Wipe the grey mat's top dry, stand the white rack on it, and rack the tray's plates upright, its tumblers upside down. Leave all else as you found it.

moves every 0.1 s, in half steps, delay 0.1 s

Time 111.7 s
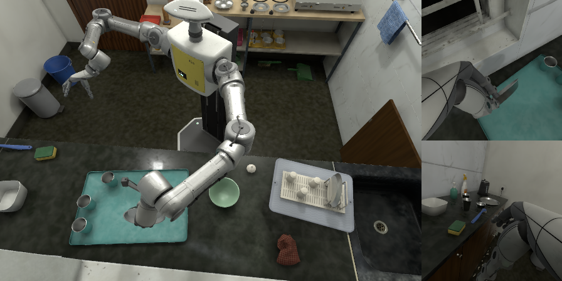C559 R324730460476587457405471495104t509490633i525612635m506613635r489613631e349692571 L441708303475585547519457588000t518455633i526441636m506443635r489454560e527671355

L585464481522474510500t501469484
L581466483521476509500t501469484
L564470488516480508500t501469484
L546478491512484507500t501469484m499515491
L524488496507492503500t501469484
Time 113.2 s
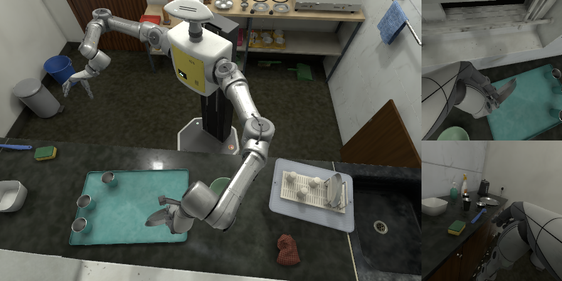C559 R324730460476587457405471495104t509490633i525612635m506613635r489613631e348692571 L463698299453569555503440580000t518455633i525441636m506444634r489454560e542671357

Lt499469483m503517489
Lt499468483 B500500502
Lt498468484m502516490 B501502509
Lt498468484m500514492 B501504519
Lt498468484m499513493 B502506530
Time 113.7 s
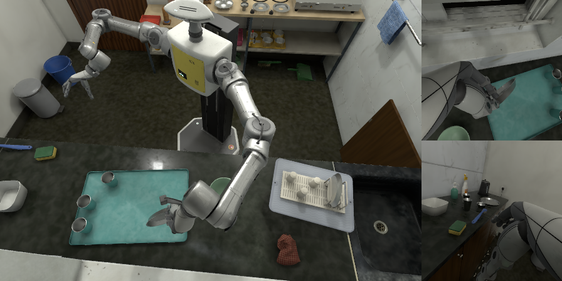C559 R324730459476587456405471494104t509490633i525612635m506613635r489613631e348692569 L465697299453570554503440580000t518455633i525441636m506444634r489454560e543671357

Lt498468484m498511494 B502508541
Lt498468484 B503510550
Lt498468483 B503512558
Lt498468484m499513492 B503514566
Lt497468484m499514492 B503516573
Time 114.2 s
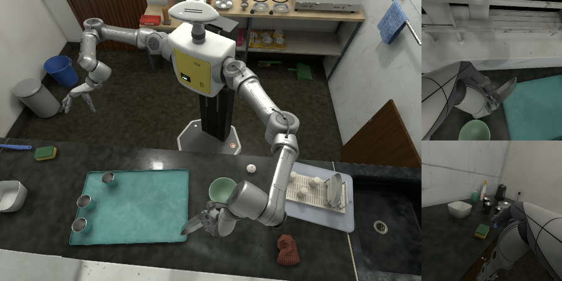C559 R335730431483587453407471480104t509490633i525612635m506613635r489613631e342693542 L499697294445570546491440579000t518455633i525441635m506444635r489454560e567671363

Lt497469484m498513493 B504516578
Lt497468484m497511494 B504516581
Lt497468484m498513493 B504516583
Lt497469484m500515491 B504516583
Lt497469484m498513492 B505516583
